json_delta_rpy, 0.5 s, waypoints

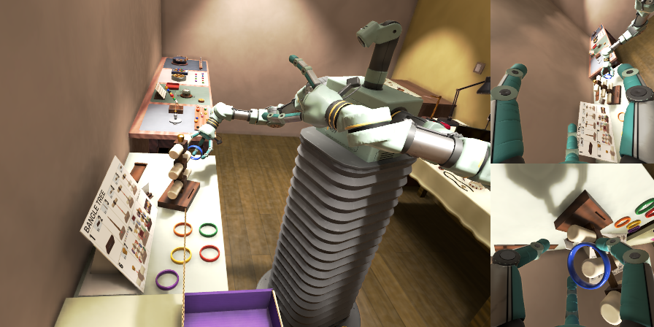R 429 -558 155, 64 32 -70, 24 78 58, 81, tips 0 -47 147, 43 24 147, -43 24 147. L 445 118 669, 1 -100 -7, -92 2 -40, 142, tips 0 82 147, 71 -41 147, -71 -41 147. Base. Camera 913 712 890, -45 -74 -49, -88 46 11

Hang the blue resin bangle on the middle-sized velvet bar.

{"right": {"position": {"x": 29.5, "y": -0.8, "z": 5.0}, "rotation": {"roll": 3.0, "pitch": -1.3, "yaw": 0.6}, "grip": 0.46, "thumb": {"thumb_x": 0.0, "thumb_y": 0.2, "thumb_z": 0.2}, "index": {"index_x": -22.0, "index_y": -3.0, "index_z": -4.0}, "middle": {"middle_x": 21.0, "middle_y": -3.0, "middle_z": -3.0}}, "left": {"position": {"x": -0.3, "y": 1.0, "z": -0.2}}, "base": {"forward": -0.1, "left": 0.1, "turn_left": 0.0}}
